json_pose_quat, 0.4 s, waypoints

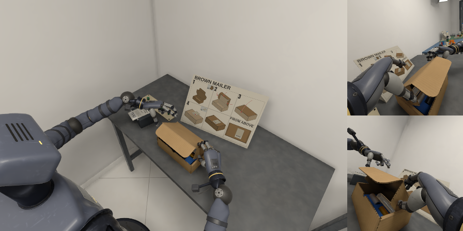R 560 -199 133, 46 68 -57, 56 28 78, 41, tips 15 19 124, 24 76 125, 6 75 126, -10 40 66, -22 40 59. L 595 21 181, 1 -66 -75, -62 59 -53, 96, tips 15 9 124, 24 -102 126, 7 -103 125, -10 -40 66, -21 -38 59. Base. Camera 98 -386 865, 57 41 -71, 58 -82 -1
{"right": {"position": [0.560, -0.199, 0.133], "rotation": [0.066, 0.389, 0.797, 0.457], "gripper": 0.041, "thumb": [0.015, 0.019, 0.124], "index": [0.024, 0.076, 0.125], "middle": [0.006, 0.075, 0.126], "ring": [-0.010, 0.040, 0.066], "little": [-0.022, 0.040, 0.059]}, "left": {"position": [0.595, 0.021, 0.181], "rotation": [0.108, 0.307, -0.884, 0.336], "gripper": 0.096, "thumb": [0.015, 0.009, 0.124], "index": [0.024, -0.102, 0.126], "middle": [0.007, -0.103, 0.125], "ring": [-0.010, -0.040, 0.066], "little": [-0.021, -0.038, 0.059]}, "base": [0.000, 0.000, 0.000]}

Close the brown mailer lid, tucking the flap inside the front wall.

{"right": {"index": [0.023, 0.074, 0.125]}, "left": {"position": [0.576, -0.013, 0.194], "rotation": [0.167, 0.362, -0.887, 0.231], "index": [0.024, -0.103, 0.126]}}
